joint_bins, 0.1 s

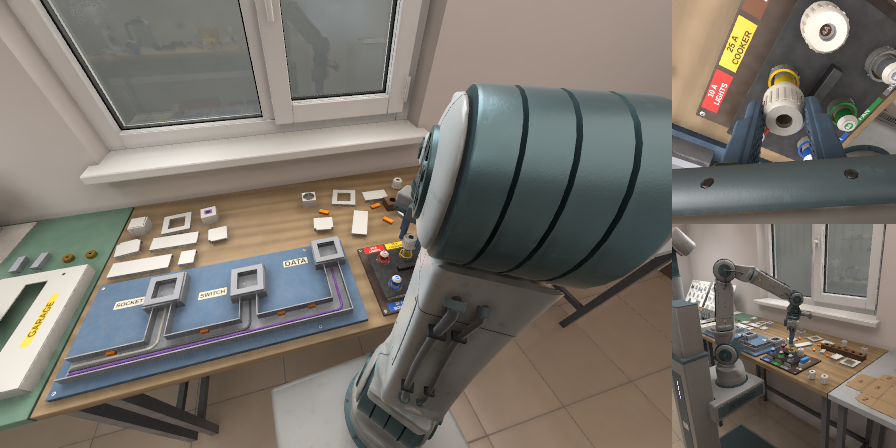R joints 52 -3 16 123 3 64 -158, 330 -177 100, -4 8 -100, -86 -52 0, 32. Torso joints 355. Base. Camera 1 124 549, 68 -22 -70, -31 -95 0

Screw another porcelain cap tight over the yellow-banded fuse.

128 129 128 130 128 125 129 51 128 128 128 128
